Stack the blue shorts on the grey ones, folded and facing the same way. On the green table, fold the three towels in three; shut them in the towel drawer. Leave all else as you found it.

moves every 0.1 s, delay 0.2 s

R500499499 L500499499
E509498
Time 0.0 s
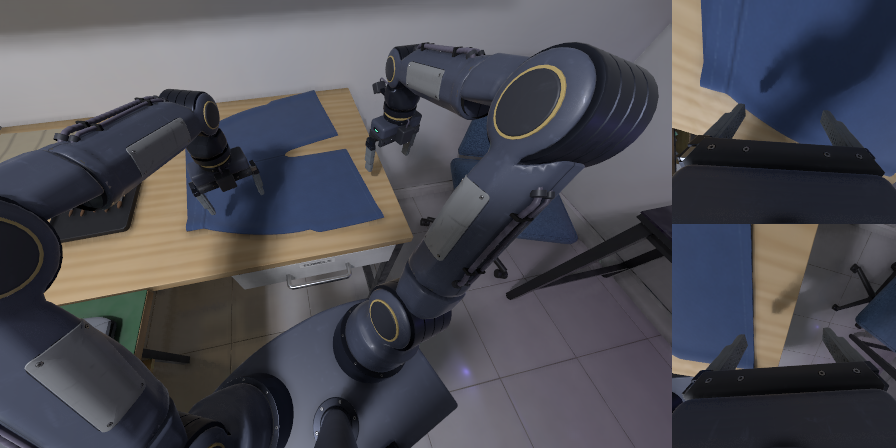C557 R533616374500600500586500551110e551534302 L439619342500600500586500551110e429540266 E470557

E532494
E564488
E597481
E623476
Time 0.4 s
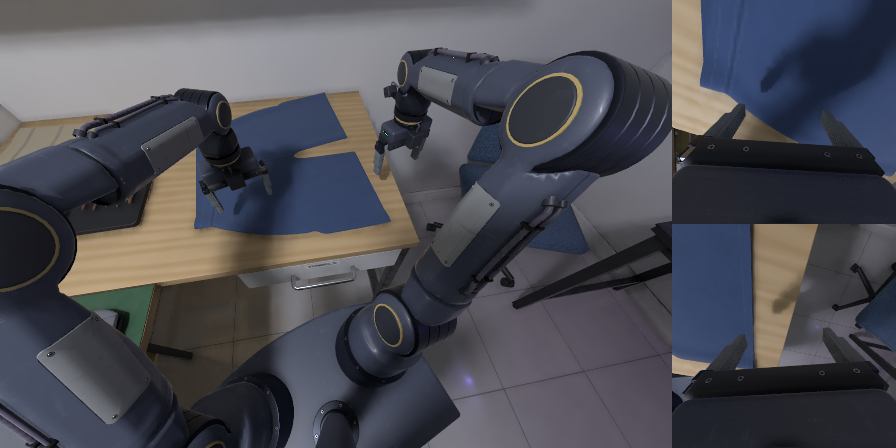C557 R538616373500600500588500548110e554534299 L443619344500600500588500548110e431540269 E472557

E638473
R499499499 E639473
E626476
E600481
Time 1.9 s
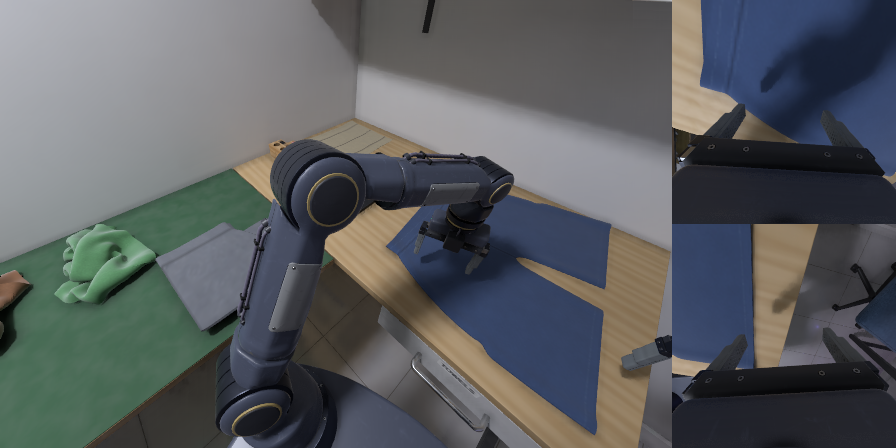C546 R639620274500600500588500453110e586538221 L562623337500600500588500453110e493544307 E529546

E602489
E626487
E636486
E631486
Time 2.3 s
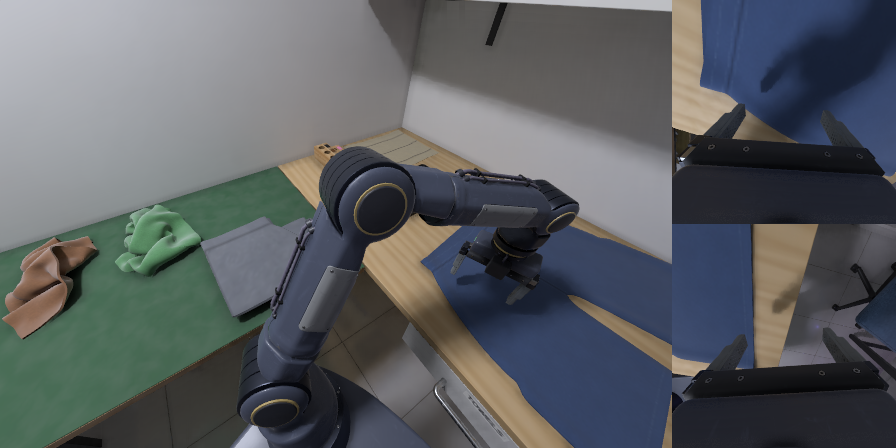C545 R644621248500600500578500438110e583538206 L580623324500600500578500438110e507545307 E539545

E611488
E579492
hold
hold
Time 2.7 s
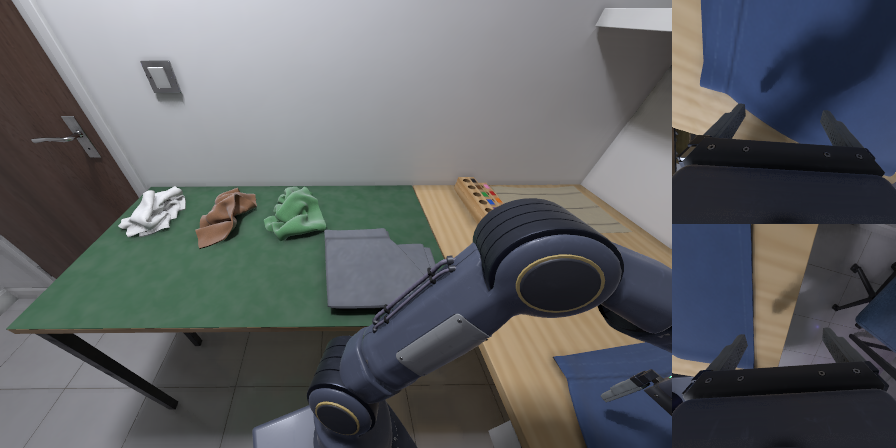C541 R628622160500600500528500404110e554540161 L621625259500600500528500404110e551546287 E574541

hold
hold
hold
hold
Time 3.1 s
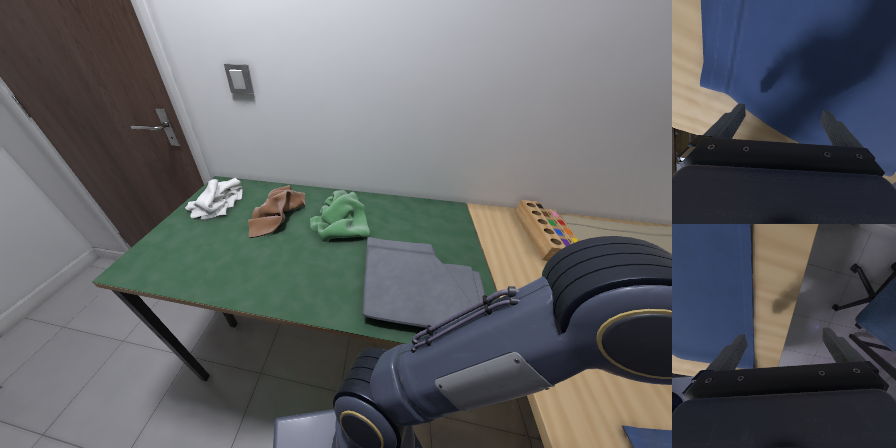C540 R616622141500600500513500401110e543540153 L624625240500600500512500401110e559546279 E583540

hold
E495500
E479502
E454505
E424509
E396512
E371515
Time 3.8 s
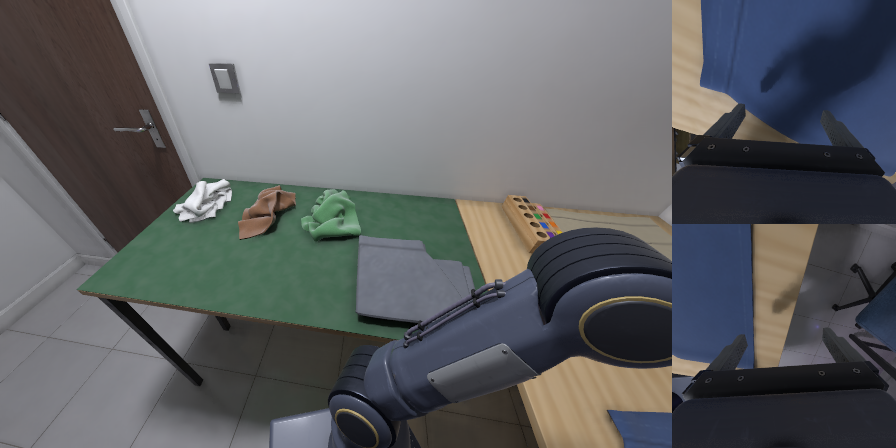C540 R623622150500600500520500402110e548540157 L623625249500600500520500402110e555546283 E579541

E351517
E339519
E333519
E334519
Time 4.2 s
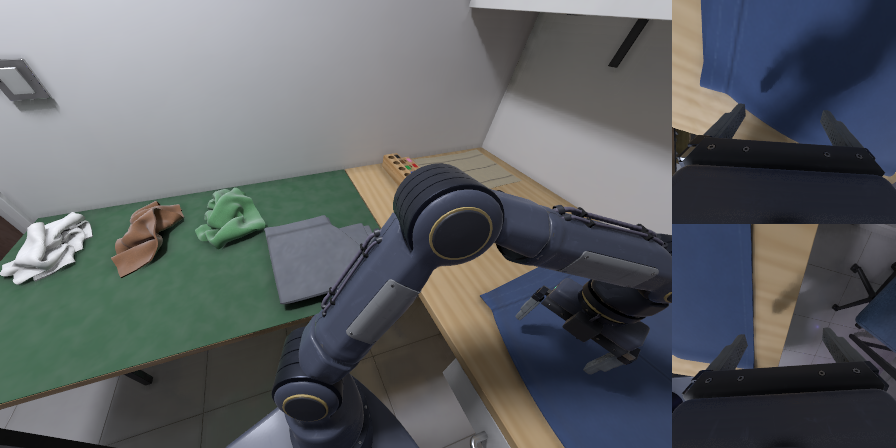C543 R644621207500600500558500419110e573539183 L604624298500600500558500419110e528545302 E555543

E344518
E360516
E385513
E414510
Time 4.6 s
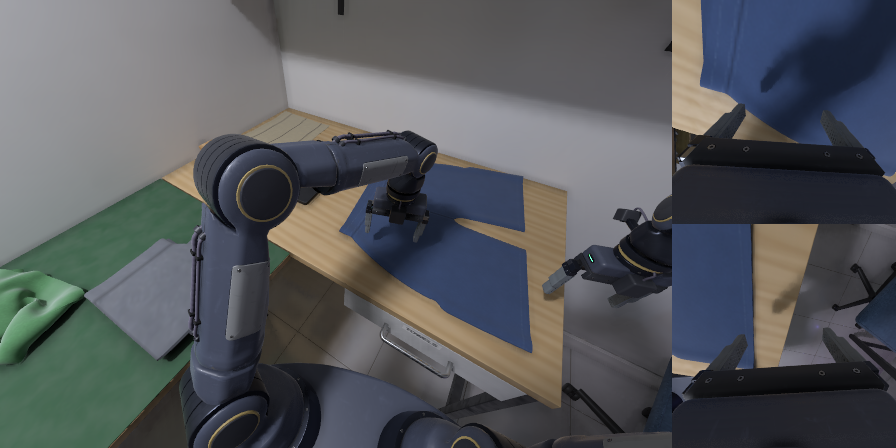C549 R616619317500600500599500484110e584537250 L524622353500600500599500484110e468543301 E510549

E446506
hold
hold
hold
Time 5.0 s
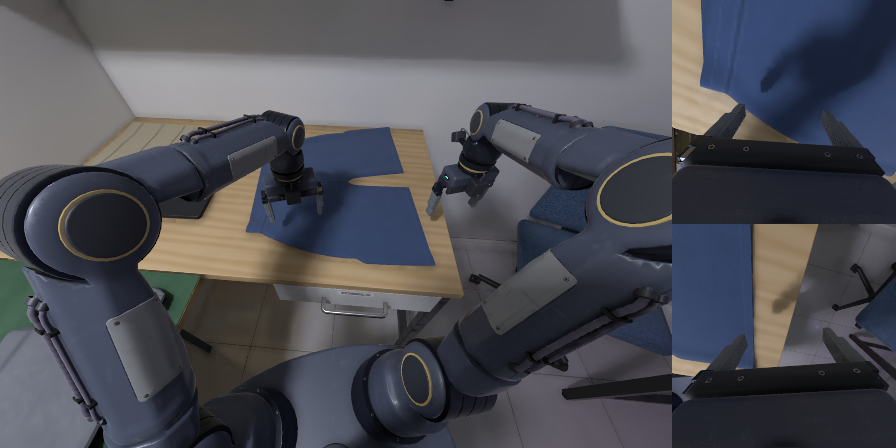C551 R569618359500600500596500527110e568536284 L470621352500600500596500526110e441542282 E485551

hold
hold
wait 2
E500488
E500462
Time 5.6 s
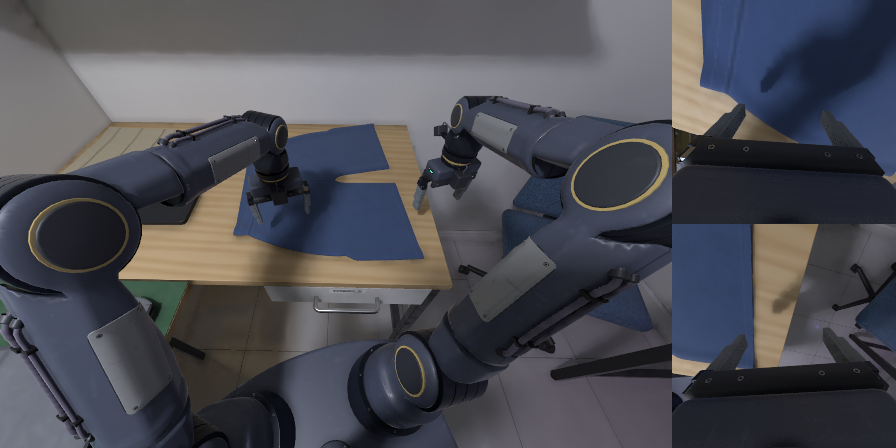C552 R564618361500600500595500530110e565536287 L466621351500600500595500530110e439542280 E483552

E500430
E500405
E500398
E500412
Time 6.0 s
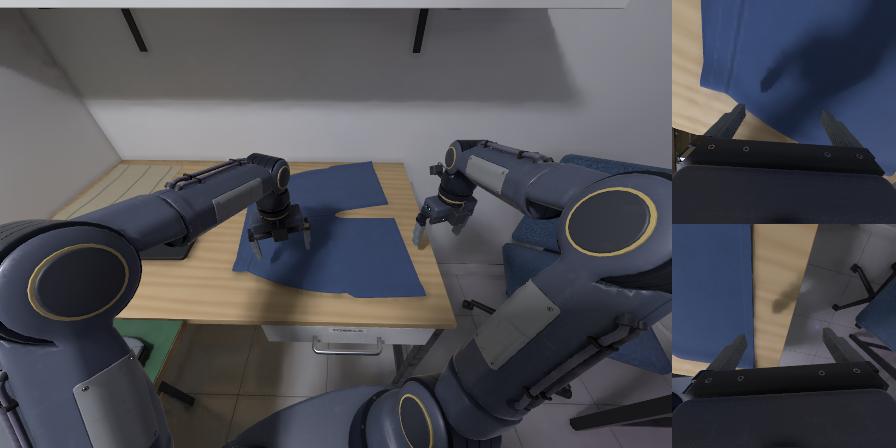C541 R565622359500600500595500530110e565539284 L466625349500600500595500530110e439546278 E483541

E500444
hold
hold
hold
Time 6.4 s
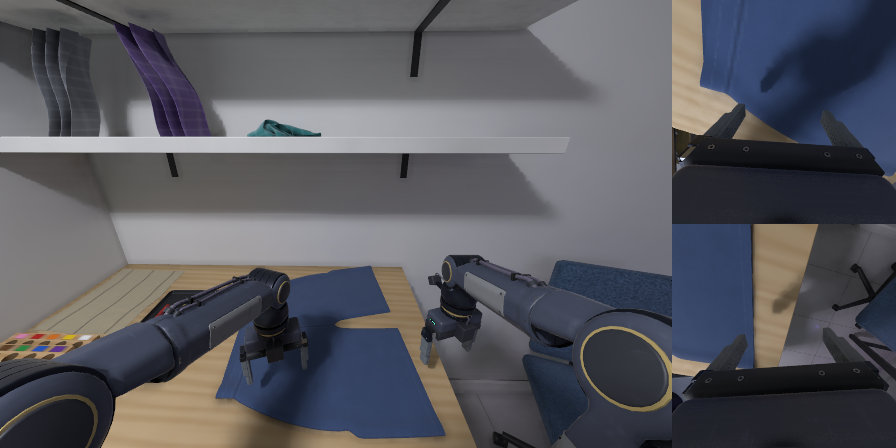C521 R565630357500600500595500530110e566547282 L466633347500600500595500530110e439554276 E483521

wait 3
E500502
E500518
E500547
E500579
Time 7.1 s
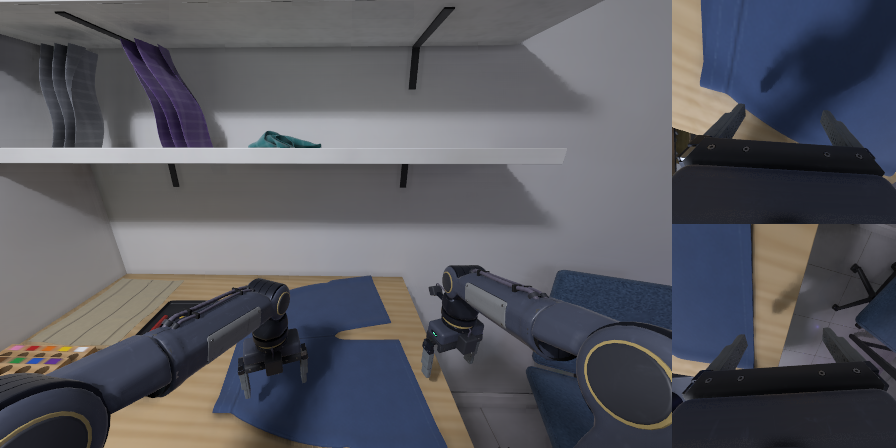C520 R565630357500600500595500530110e566548282 L466633347500600500595500530110e439554276 E483520

E500599
E500599
E500579
E500548
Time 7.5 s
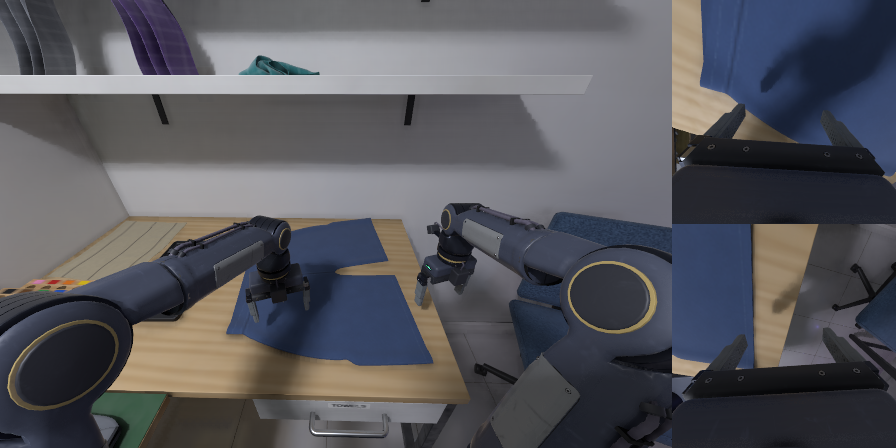C536 R565624358500600500595500530110e565542283 L466627348500600500595500530110e439548277 E483536

hold
hold
hold
hold
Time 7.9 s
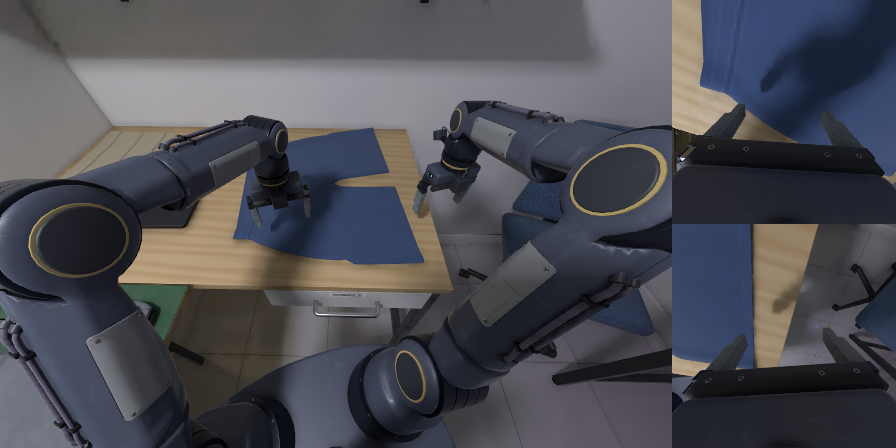C551 R564618361500600500595500530110e565536286 L466621351500600500595500530110e439542280 E483551

hold
hold
R497500495500495500497 L495500499500507500497
R494501492500489500490 L491501500500514500493
R493502491500487500500 L489501500500517500500
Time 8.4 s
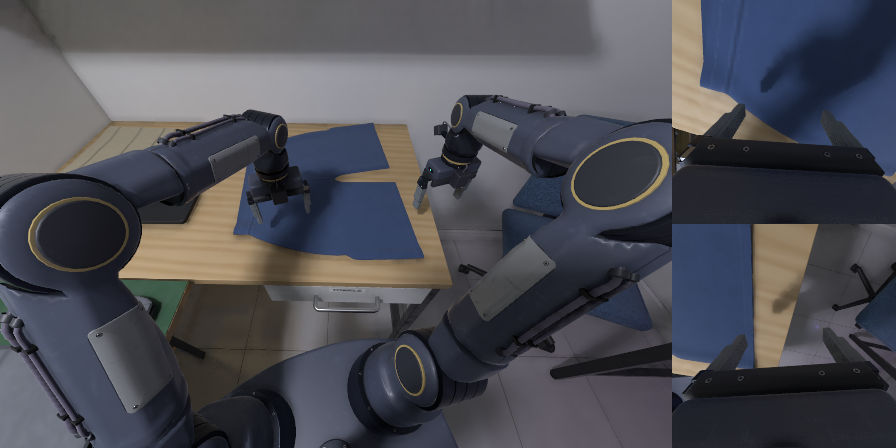C552 R564618361500600500595500531110e565536287 L466621351500600500596500529110e439542280 E483552

R494502490500487500500 L489501500501517500490
R494502490500487500500 L489501500500517500500
R493501490500487500496 L490501500500517500496
R493502491500487500500 L490502501500517500500
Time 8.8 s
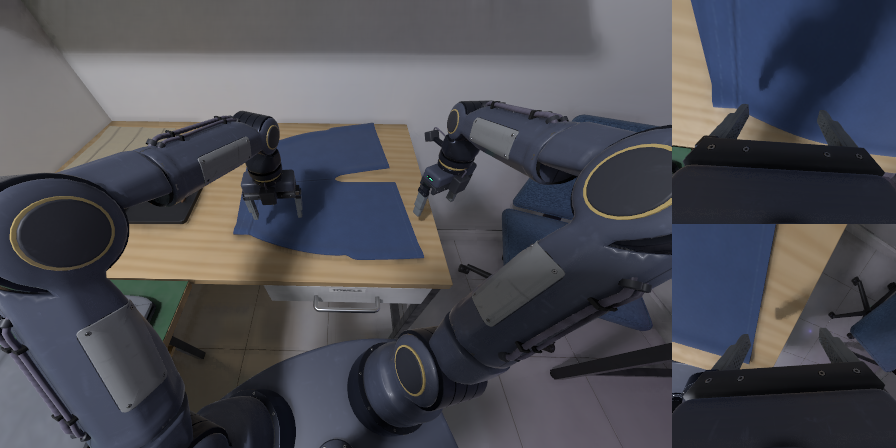C552 R562619358500600500587500549100e566535284 L461622352500600500600500504100e436542280 E483552

R494502491501487500497 L490501501500516500497
R494502491500487500500 L489501500500516500500
R494501490500487500496 L490501500500517500496
R493501490500487500500 L490501500500517500500
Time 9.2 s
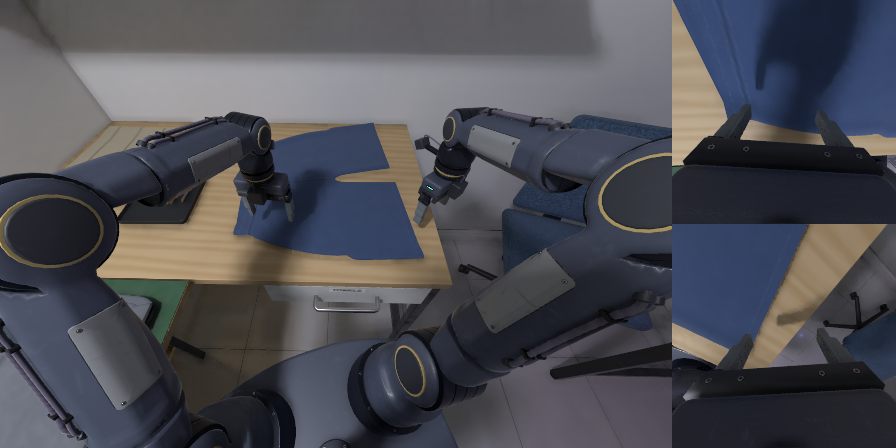C552 R559621354500600500576500565093e567535281 L457623352500600500598500479093e432543281 E483552

R493502491500487500497 L490501500500516500497
R494502491500488500500 L489501500501516500500
R494502491500488500497 L489501501501517500497
R494501491500487500500 L490501500500517500500
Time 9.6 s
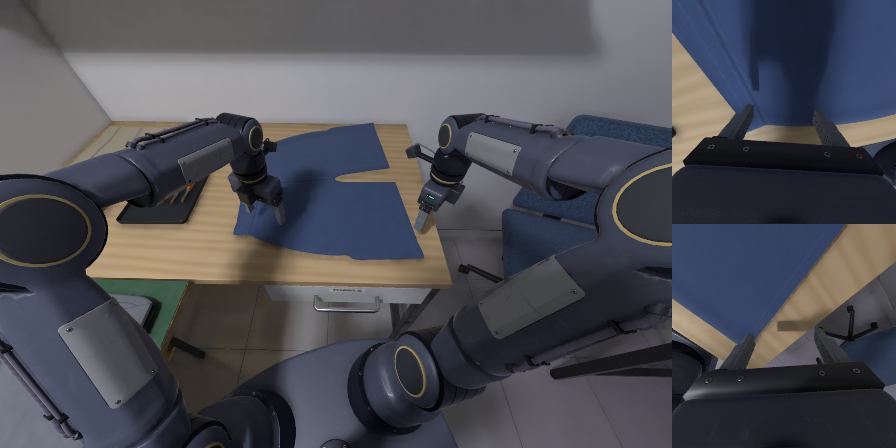C552 R557622350500600500562500578086e567535278 L453623353500600500590500456086e429544281 E483552

R494502491500487500496 L490501500500517500496
R494502490500487500500 L490501501500516500500
R494502490500487500497 L490501501500516500497
R493502491500487500500 L490501500500517500500
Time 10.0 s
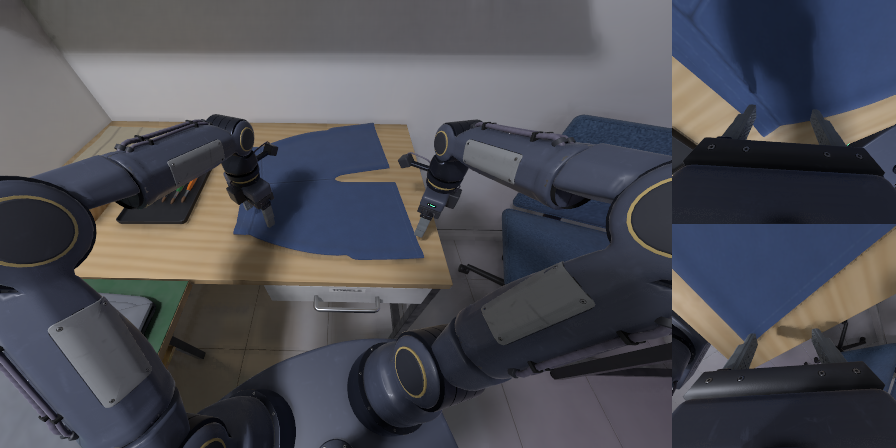C552 R554623347500600500546500589079e568535276 L448624353500600500575500434079e426545281 E483552

R493502491500487500496 L489501500500517500496
R493502491500487500500 L489501500500517500500
R494501491500487500497 L489501500500517500497
R494502490500487500500 L490501500500516500500
